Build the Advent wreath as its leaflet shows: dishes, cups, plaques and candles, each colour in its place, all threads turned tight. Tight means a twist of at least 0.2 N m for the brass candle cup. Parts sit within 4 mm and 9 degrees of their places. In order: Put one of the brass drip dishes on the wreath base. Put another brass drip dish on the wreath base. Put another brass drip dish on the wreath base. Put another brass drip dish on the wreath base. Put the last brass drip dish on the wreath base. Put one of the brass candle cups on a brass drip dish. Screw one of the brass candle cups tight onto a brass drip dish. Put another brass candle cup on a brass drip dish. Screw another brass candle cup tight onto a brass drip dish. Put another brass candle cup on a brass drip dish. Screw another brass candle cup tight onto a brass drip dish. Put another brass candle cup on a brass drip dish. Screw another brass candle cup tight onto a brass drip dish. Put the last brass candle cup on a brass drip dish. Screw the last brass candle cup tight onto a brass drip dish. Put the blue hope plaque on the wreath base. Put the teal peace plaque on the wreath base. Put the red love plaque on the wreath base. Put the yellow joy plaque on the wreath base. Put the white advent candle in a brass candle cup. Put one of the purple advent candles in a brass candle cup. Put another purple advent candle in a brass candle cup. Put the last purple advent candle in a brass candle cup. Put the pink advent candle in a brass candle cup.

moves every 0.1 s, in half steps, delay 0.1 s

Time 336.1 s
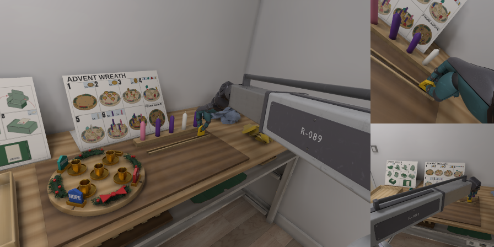C525 R529606464500600501441500581004t515538621i523557621m506556623r492529571l484530561e551551419

R419484449499520502500r500499496l500500498
R402488438499526502500
R393490433498528499500r500500496l500501499
R388488430500528500500
R388488430499528502500
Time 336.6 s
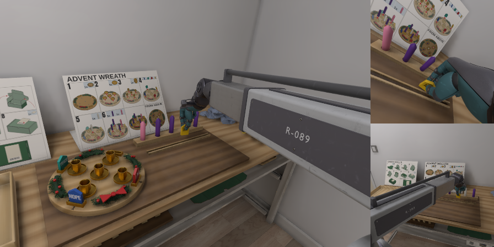C525 R507601450500600500459500591004t515538621i523557621m506556623r492528566l483530558e529546403

R390488431499528502500
R391488432499528502500r500500497l501501500
R391488429499530502500
R391488429499530502500
R391488432497528501500
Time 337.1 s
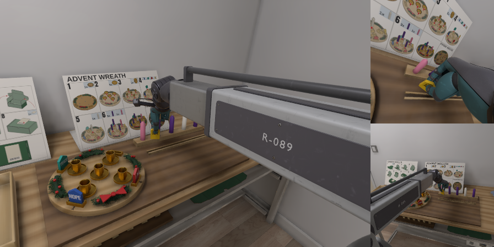C525 R478598431500600500484500599004t515538621i523557621m506556623r492528564l483531557e499544383

R395490434497528501500
R405496440500524500500
R420504451500520500500
R449518469499514502500
R476528486
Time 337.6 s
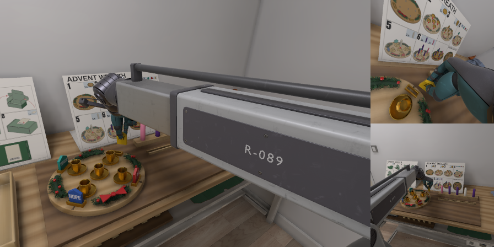C525 R451596414500600501508499600004t515538621i523557621m506556623r492528564l483531556e470542369

R493522496497502501500
hold
hold
hold
hold
Rt500510496
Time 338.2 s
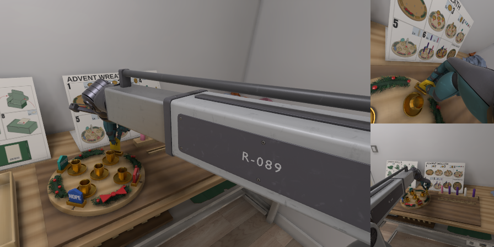C525 R448600412500600500511500599004t515538621i523557621m506556623r492528564l483531556e466545368

hold
R502500504
hold
hold
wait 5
R501504503500498500500
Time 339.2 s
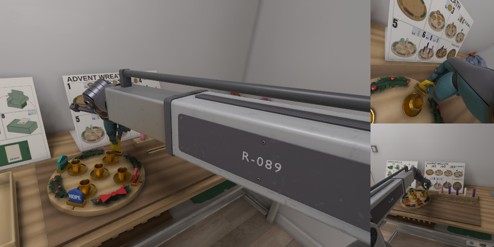C525 R448600412500600500511500599004t515538621i523557621m506556623r492528564l483531556e466545368

R501506503
R501508503
R501510503
R502510501
R502510501
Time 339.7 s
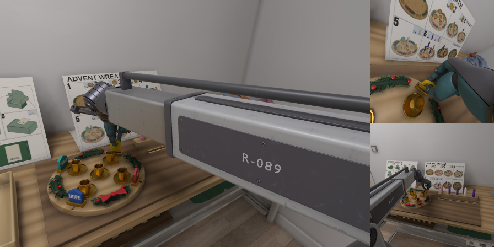C525 R448602413500600500510500599004t515538621i523557621m506556623r492528564l483531556e466547368

R502510501
R501510503
R501510503
R502510501
R502510501
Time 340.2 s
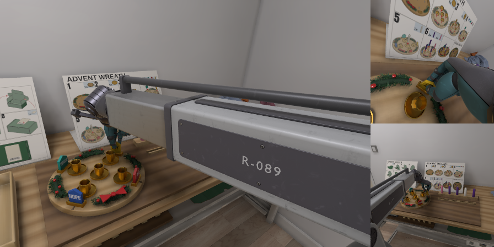C525 R448605413500600500510500599004t515538621i523557621m506556623r492528564l483531556e466549368

hold
R501502503
hold
hold
Rt500508498i499495499m500496499
Rt500503499i500498499m500499499r500500499l500500501
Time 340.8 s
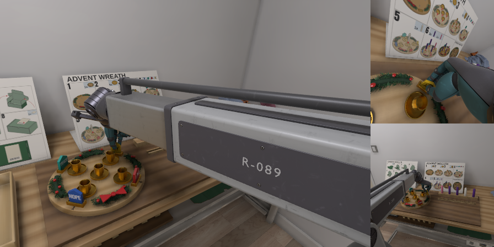C525 R448606413500600500510500599003t515538621i523557621m506556623r492528564l483531556e466550368

Rt500499500i500501500m500501500r500500499l500500499
Ri500501500r499500500l501500500
Rt500499500i500503500m500501500r499500500l501500500
R500500500m500501500r500500501l500500501
R500490500t500497500i500503500m500503500r501500500
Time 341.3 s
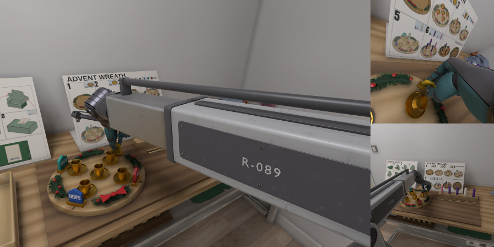C525 R448606413500600500510500599007t515536622i523558622m506557623r492528564l483531556e466551368

R502480501t500493500i500508501m500508500r500500503l500500502
R502468501t500490500i500513501m500512500r499501506l500500508
R502462504t500488500i500515501m500513500l500500506
R504456505r499502509l500501509
R510450511500498500500i500505500l500500504
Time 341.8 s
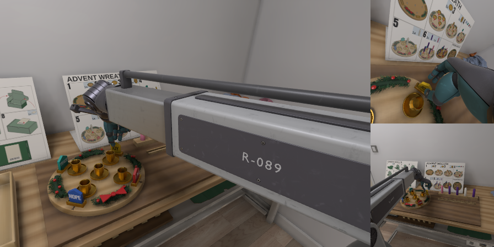C525 R448600413500600500511500599029t515526622i523572623m506569623r492529570l483531562e467545368

R531450530500494500500i500501500r500502504
R552456553500490500500i500499500r500501502l500501502
R572470574500488500500i500498500r500501502l500501505
R582484585500486500500i500498500
R590488592500486500500l500501502
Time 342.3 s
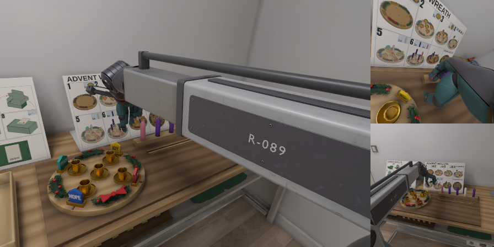C525 R458588423500600500504500600038t515521622i523576623m506574623r491531577l483532568e477535377

R591490590503486499500l500501501
R589490589503484499500
R590490592500484500500
R588490591500486500500l500500501
R588488590503486499500
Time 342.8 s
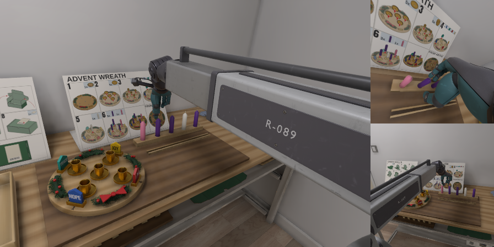C525 R482586447500600499489501599038t515521622i523574623m506574623r491532579l482533570e500533398

R587488588503484499500
R587492585500486500500
R574500575500488500500
R561510562501490498500
R537524539503494499500
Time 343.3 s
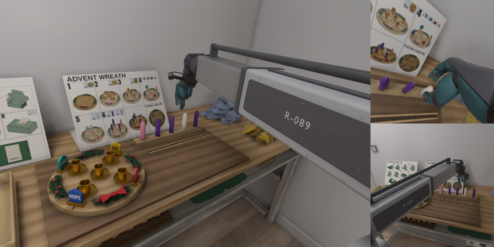C525 R505584470500600499476501597038t515521622i523574623m506574623r491532579l482532570e522531420

R518530520502496501500
R508520507
R502508501
hold
hold
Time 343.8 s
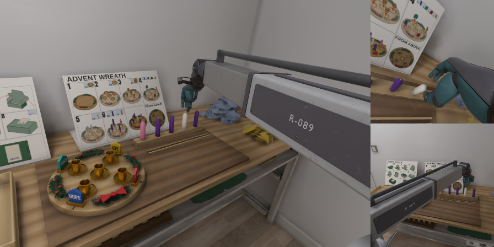C525 R510589475500600500472500596038t515521622i523574623m506574623r491532579l482532570e528536426

hold
hold
hold
R498500499
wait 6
R499518502t500503500i500497500m500496500
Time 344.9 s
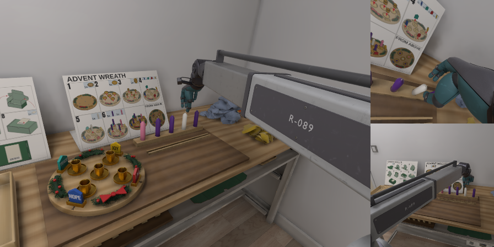C525 R510589475500600500472500596038t515521622i523574623m506574623r491532579l482532570e528536425

R497536501t500505500i500495500m500495500
R497546501i500495500
R500546500t500502500i500499500
R502538501t501506499i500497500m500496499r500499497l500500499
R502526501t500501500i500499500m501500500r500500499l500500501
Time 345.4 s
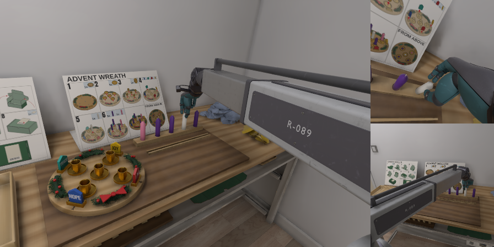C525 R510598475500600500472500596029t515525622i523569623m506569623r491532579l482532570e527544426

Rt500503499i500497499m500498499l501500500
R500504500t500498501i501500500m500502500l500500501
Ri500501500m500501500
hold
Rt500501500i500499500m500499500
Rt500505500i500496500m500496500
Rt500509500i500492500m500492501
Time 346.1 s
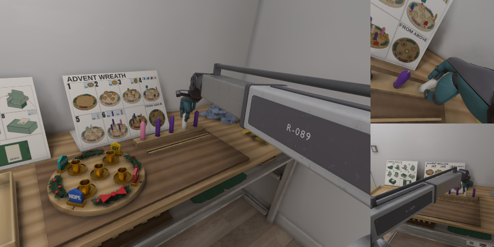C525 R510601475500600500472500596026t515527622i524568623m506568622r491532578l482532570e527547426

Rt500505500i500491499m500491500
Rt500505500i500496500m500495500
Rt500502499i500501500m500498499
Rt501508497i499501500m500497498r500499499l501500500
Rt501512495i499497499m500494497r500499496l501500497
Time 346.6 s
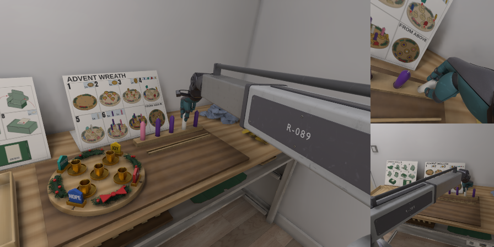C525 R510601475500600500472500596016t515531623i524562623m506562624r491532578l482532570e527546426

Rt501513495i499495499m499492497l502499496
Ri499494499r500499496
Rr500499496l502499496
R499498502r500499496l501499496
R499490502t500511496r500499496l501499496
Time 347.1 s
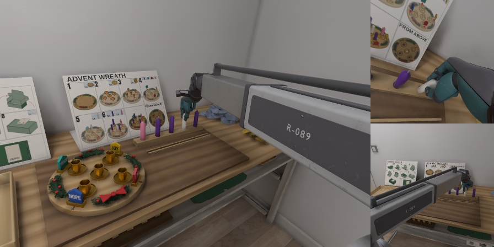C525 R510601475500600500472500596013t516533622i523561623m506562623r492530573l483531565e527547426

R500480500i500496499r500499496l501499496
R500472500r500499496l501500497
R500464500r500499496
R500454500r500499496l500501498
R499442497
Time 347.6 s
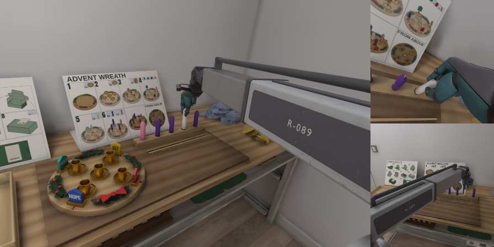C525 R510594475500600500472500596013t516533622i524561623m506562623r492529568l484530559e527541426

R491426488498498499500r500500496l500501499
R478416470498496499500
R456436438500490500500
R435468410500484500500
R426488394500480500500t500511496r500500497
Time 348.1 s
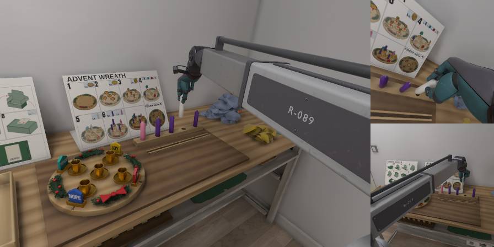C525 R503576465500600500467500594013t516533622i524561623m506562623r492529565l483531557e524526419

R424498393500480500500
R423502395499482502500
R421502394497482501500
R424500393497480501500
R426500394499480502500
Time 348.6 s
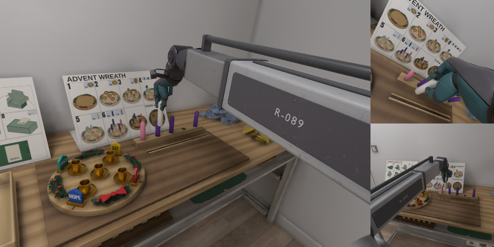C525 R482575436501600500451500587013t515533622i524561623m506562623r492528564l483531557e511524394

R424502393499480502500
R423502395498480499500
R421502394498480499500
R423500395497482501500
R425502396499482502500
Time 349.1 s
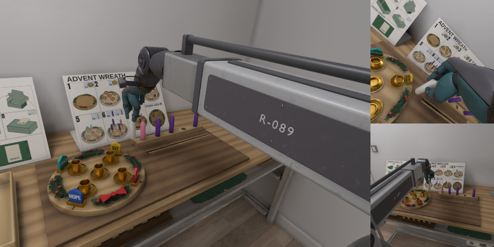C525 R461575407501600501436500577013t515533621i524561623m506562623r492528564l483531557e498524370

R427504397499482502500
R437518411497484501500
R449534430497486501500t499511497i499496499
R468542460
R486540485499496502500
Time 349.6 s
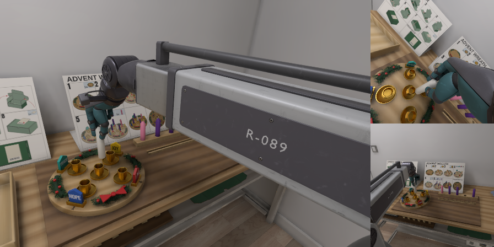C525 R444580383501600501426500567013t515533622i524561622m506562623r492528564l483531557e486528351

R497524498
hold
hold
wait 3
R502500504
hold
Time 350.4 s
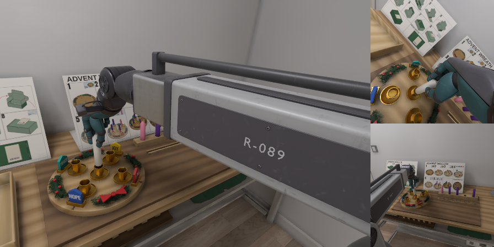C525 R443585382500600500425500566013t514533622i523561622m506562623r492528564l483531557e485532350

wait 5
R501502503
R500504504
R498506503
R499510502
R501512503
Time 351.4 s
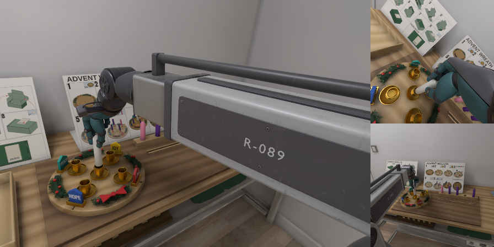C525 R443585383500600500425500566013t514533622i523561622m506562623r492528564l483531557e485533350

R501512503
R501510503
R502510501
R502510501
R501512503
